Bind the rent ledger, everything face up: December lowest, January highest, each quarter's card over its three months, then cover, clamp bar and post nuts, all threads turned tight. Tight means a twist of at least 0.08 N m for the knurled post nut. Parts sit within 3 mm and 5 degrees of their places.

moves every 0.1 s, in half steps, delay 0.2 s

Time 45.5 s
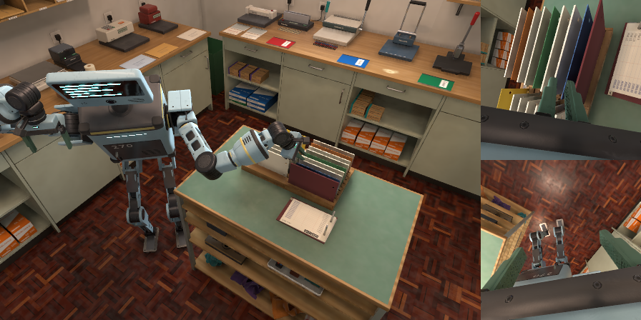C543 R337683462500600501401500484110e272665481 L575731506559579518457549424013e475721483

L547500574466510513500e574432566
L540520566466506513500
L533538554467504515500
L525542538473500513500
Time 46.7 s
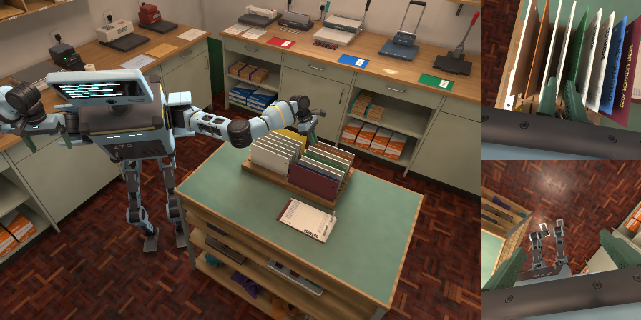C543 R337683462500600501401500484110e272665481 L592738533542587473446500416013e504701508

L499580498e497532493
L500568500e499524496
L500548500
L499526503
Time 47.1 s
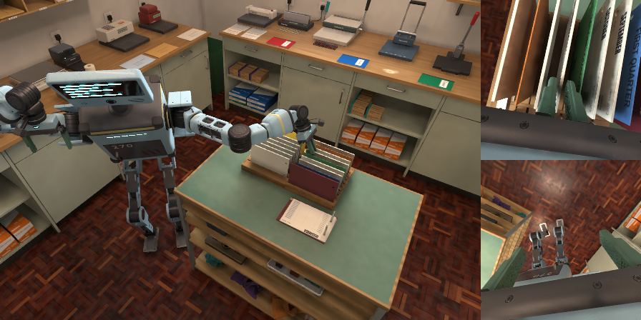C543 R337683462500600501401500484110e272665481 L592752533542587473446500416013e504708507

hold
L500500500
L500500500500500500487
hold
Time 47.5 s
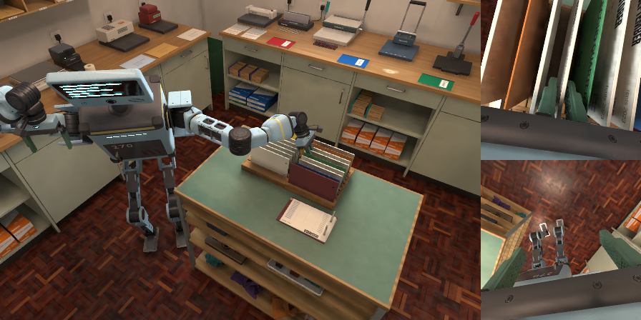C543 R337683462500600501401500484110e272665481 L592759533542587473446500416013e504711507

hold
hold
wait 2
L500466500
L500430500
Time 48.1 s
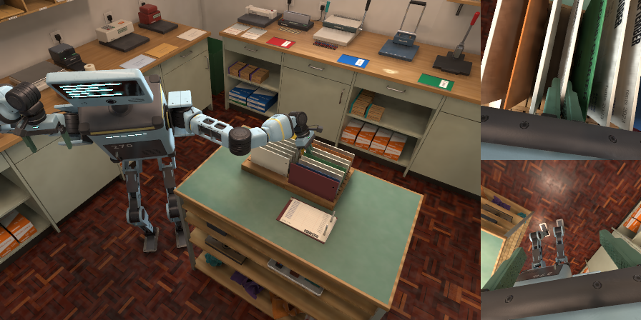C543 R337683462500600501401500484110e272665481 L592759533542587473446500416004e504711507

L500408500
L500400500e500454506
L500398500e500450511
L499402498e501454513
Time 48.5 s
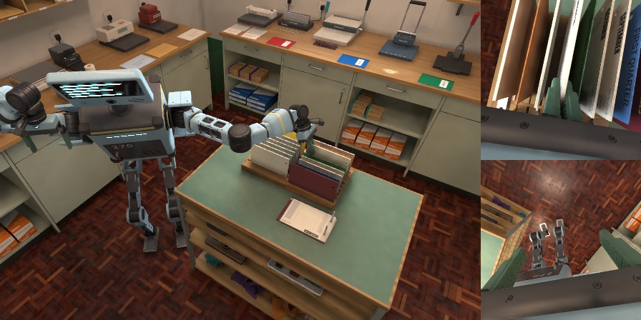C543 R337683462500600501401500484110e272665481 L592747533542587473446500416004e504706507

L499412498e501458515
L500426500e502462516
L503456501
hold
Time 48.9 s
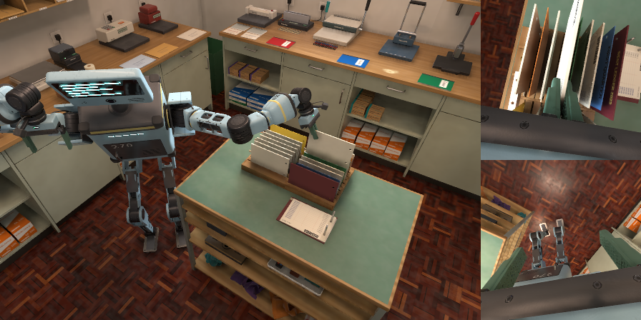C543 R337683462500600501401500484110e272665481 L592726532542587473446500416004e504696510

hold
hold
L489496476510498494500
L478494455522498490500
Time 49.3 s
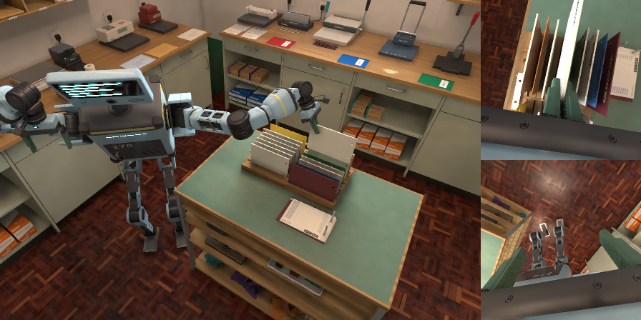C543 R337683462500600501401500484110e272665481 L592720533542587473446500416004e504693512

L472492438529500487500
L471490434531500486500
L470490432530500484500
L470492432532500483500
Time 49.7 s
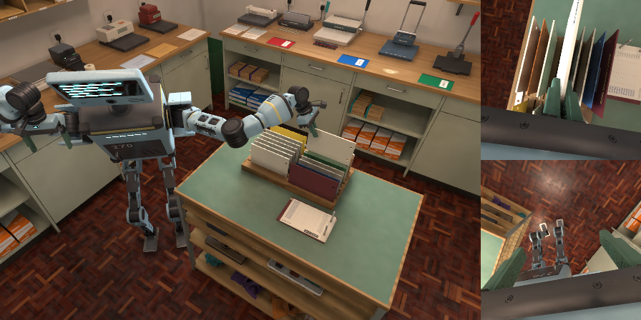C543 R337683462500600501401500484110e272665481 L588719525548587485447515417004e497698501

L469494430533500485500
L470498428533500485500
L470502428532502483500e443552464
L468506427532504483500
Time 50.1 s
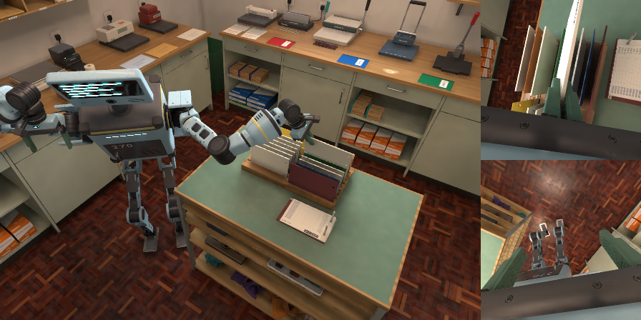C543 R337683462500600501401500484110e272665481 L581718510557582506450541423004e485709488

L465510426530504484500
L466516423530506484500
L467520420533506485500
L466526421533506485500
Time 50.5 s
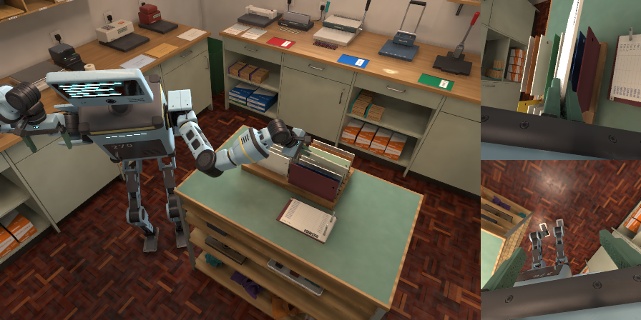C543 R337683462500600501401500484110e272665481 L574719494567570524455564437004e473722482

L468532427530508484500
L472538433530508484500
L476548443533506485500
L480560454533506485500
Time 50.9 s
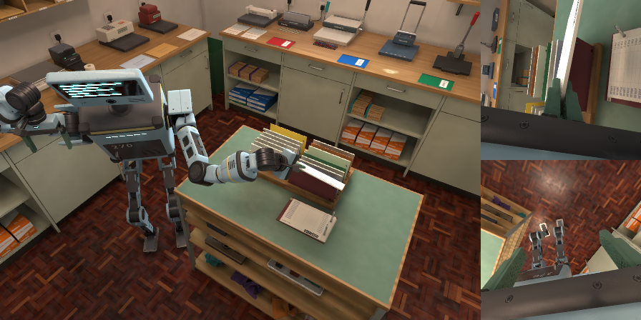C543 R337683462500600501401500484110e272665481 L567725477576555535461582457004e464734481

L486568464530506484500
L491574476530504484500
L495582487532504483500e499560530
L499586492530504484500e500554534
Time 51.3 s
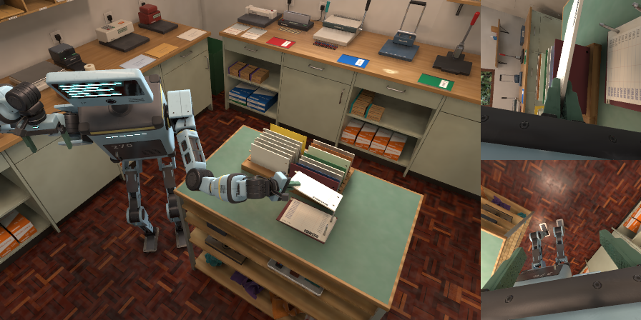C543 R337683462500600501401500484110e272665481 L563737466583536543470593480004e460748484

L498572494523502487500e504540528
L499548498516502492500
L500524500509502495500
L500506500
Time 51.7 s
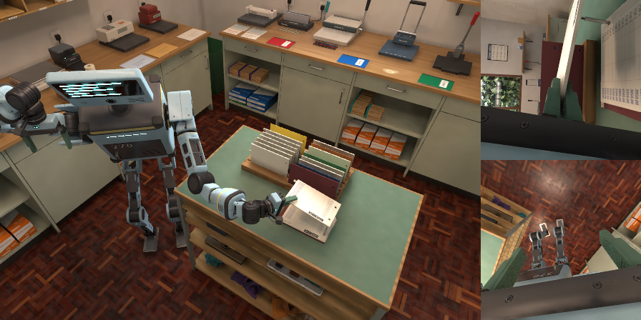C543 R337683462500600501401500484110e272665481 L562755464587516547481598502004e460759491

hold
hold
L500508500
L500516500498500501500
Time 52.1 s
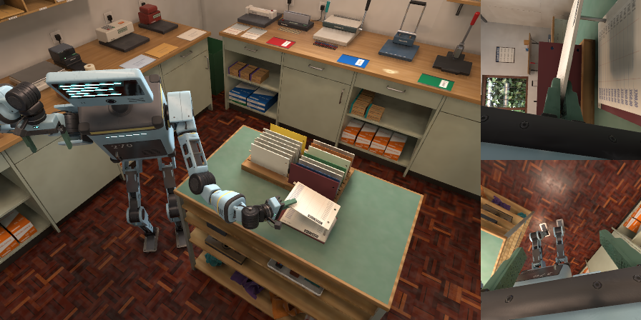C543 R337683462500600501401500484110e272665481 L562758464587513547483598506004e460761493

L498522501
L498526501
L500538500
L500550500
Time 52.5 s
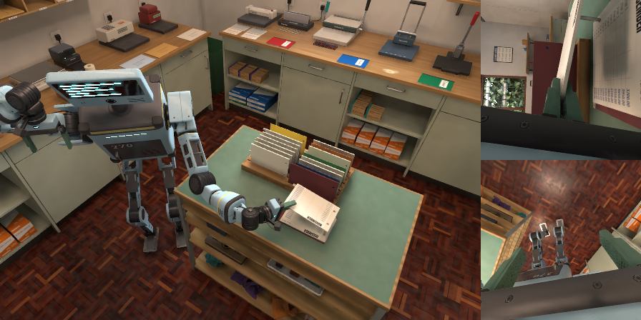C543 R337683462500600501401500484110e272665481 L562762464587513547483598505004e461762493

L500550500501500502500
L500542500501500502540
L500524500500500500540
L500508500500500500540
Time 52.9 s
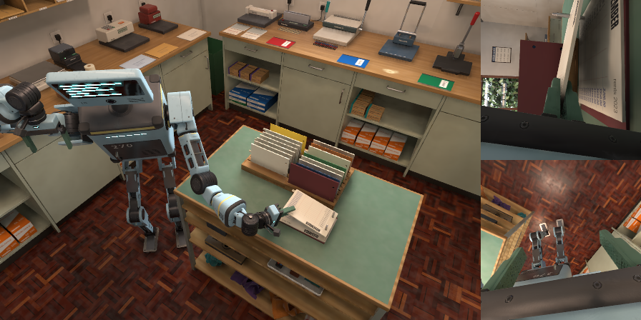C543 R337683462500600501401500484110e272665481 L562772464587513547482598505004e462763495

L500500500500500500540
L500498500498500501531
hold
hold
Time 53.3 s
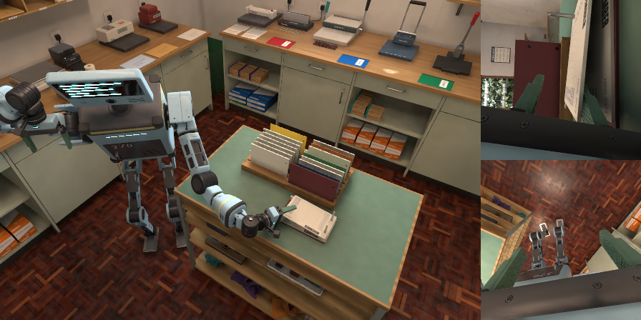C543 R337683462500600501401500484110e272665481 L562774464587513547482598505057e463764496

hold
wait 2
L468500484
L438500468
L422502459
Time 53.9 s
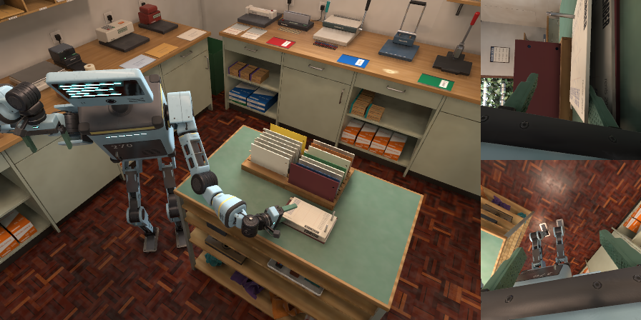C543 R337683462500600501401500484110e272665481 L561773464587514547482598504067e463764496

L426496462
L449478479493498505500e457494482
L478456500484498508500e461490483
L503434520475496512500
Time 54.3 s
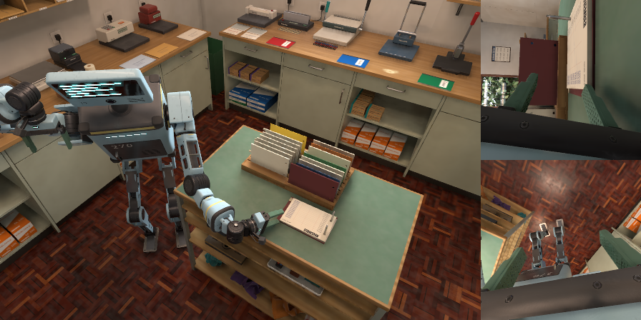C543 R337683462500600501401500484110e272665481 L545773455587515546481598504067e454764493

L517422534469494514500
L526420546467492515500
L530428551469492514460
L535434557469490514460
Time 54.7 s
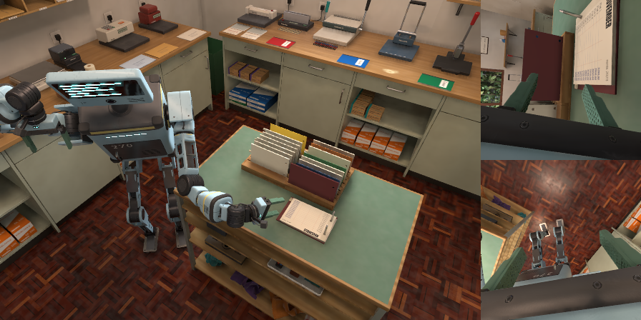C543 R337683462500600501401500484110e272665481 L547758461584532545472595484067e448761489

L537440563469488514460
L538444567469488514462
L538448567469488514500
L540452566467490515500
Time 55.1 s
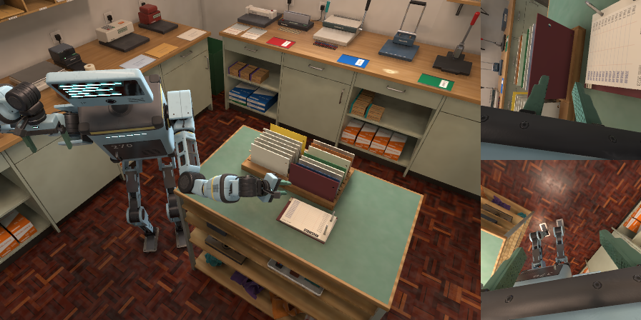C543 R337683462500600501401500484110e272665481 L554744473576551541465584459030e451752484

L541456568467492515500
L541462568467496515500e548432492
L541466568467498515500e551428498
L541470568467500515500
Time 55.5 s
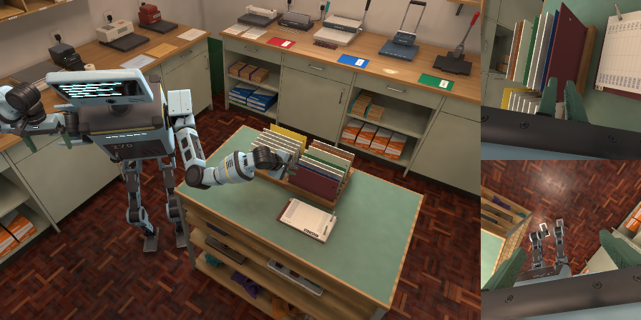C543 R337683462500600501401500484110e272665481 L563734488567568531460567438013e461739481

L543474567467502515500
L543478567467504515500
L542484565467504515500
L538496560466504513500
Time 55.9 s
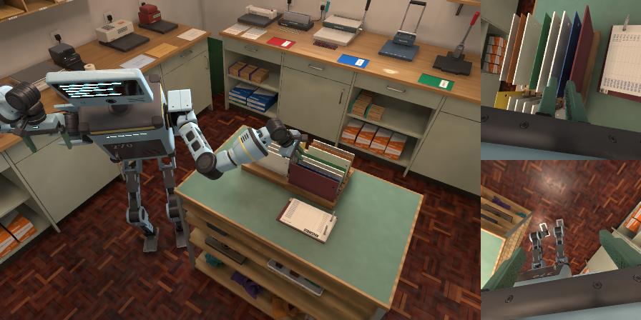C543 R337683462500600501401500484110e272665481 L572728503558581511453545424013e473723482

L536510555466504513500
L530530546469504514500
L524548540469502514500
L517550528475500512500
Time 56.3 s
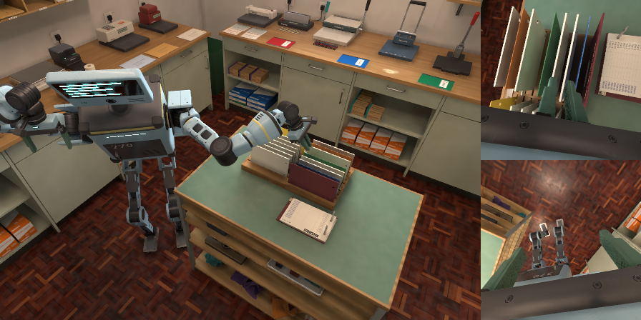C543 R337683462500600501401500484110e272665481 L581728516549586488447519417013e488711491

L510542515482498509500
L505524507491498505500
L501508502
L498500501500500500500
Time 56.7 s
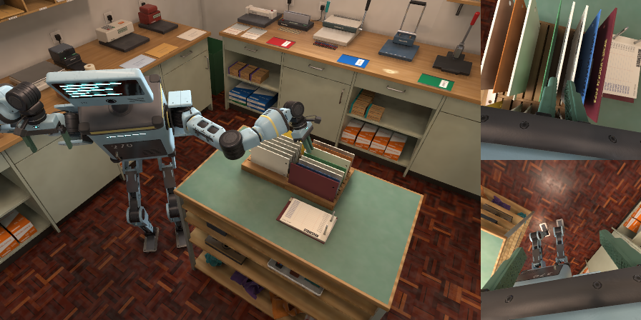C543 R337683462500600501401500484110e272665481 L584738521542587473446500416013e496708498

hold
L500504500
L499526503e499506498
L497552503e493518492
